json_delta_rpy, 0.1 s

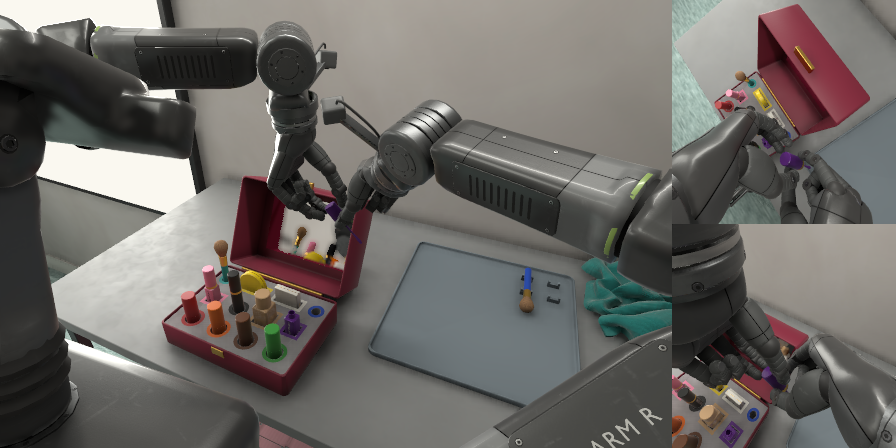R 501 -84 235, -6 46 -89, 99 13 -1, 7, tips 16 31 124, 16 61 126, 7 44 66, -10 42 59, -22 40 54. L 499 -63 254, 6 -61 -79, -16 -79 59, 31, tips 15 -23 124, 24 -70 125, 7 -70 126, -10 -40 66, -21 -39 60. Base. Camera -7 -254 559, 80 29 -53, 34 -94 0

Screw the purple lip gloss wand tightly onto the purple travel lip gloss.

{"right": {"grip": 0.00}, "left": {"position": {"x": 0.1, "y": -0.4, "z": -0.5}, "grip": 0.22}}
